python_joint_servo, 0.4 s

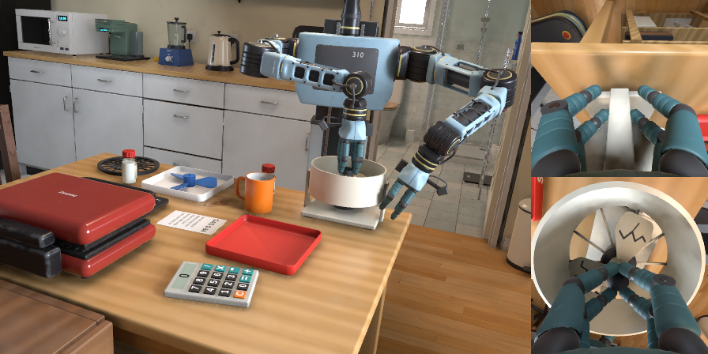R joints 90 7 -96 81 91 -84 -115, 454 45 135, 0 0 -100, -99 -16 0, 0, tips 19 -8 129, 19 6 130, -19 7 129, -19 -11 129. L joints 81 50 -103 89 111 -60 -163, 479 168 51, -9 -43 -90, 98 -22 0, 45, tips 19 31 131, 19 -30 131, -19 -21 131, -19 21 131. Torso joints 656. Base. Camera 1735 34 498, -94 -15 -30, -18 98 6
right.servo_j([1.566, 0.118, -1.681, 1.422, 1.584, -1.457, -2.003])
right.gripper.move(0.000)
right.move_thumb(0.019, -0.008, 0.129)
right.move_index(0.019, 0.006, 0.130)
right.move_middle(-0.019, 0.007, 0.129)
right.move_ring(-0.019, -0.011, 0.129)
left.servo_j([1.418, 0.865, -1.805, 1.553, 1.930, -1.039, -2.842])
left.gripper.move(0.045)
left.move_thumb(0.019, 0.031, 0.131)
left.move_index(0.019, -0.030, 0.131)
left.move_middle(-0.019, -0.021, 0.131)
left.move_ring(-0.019, 0.021, 0.131)
torso.move(0.656)
base.move(0.000, 0.000, 0.000)

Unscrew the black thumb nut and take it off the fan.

right.servo_j([1.566, 0.115, -1.674, 1.415, 1.579, -1.465, -2.811])
right.move_thumb(0.019, -0.001, 0.127)
right.move_index(0.019, -0.007, 0.123)
right.move_middle(-0.019, -0.004, 0.124)
right.move_ring(-0.019, -0.001, 0.125)
left.servo_j([1.414, 0.863, -1.807, 1.547, 1.928, -1.038, -2.848])
left.move_index(0.019, -0.031, 0.131)
left.move_middle(-0.019, 0.000, 0.123)
left.move_ring(-0.019, 0.001, 0.123)
torso.move(0.657)
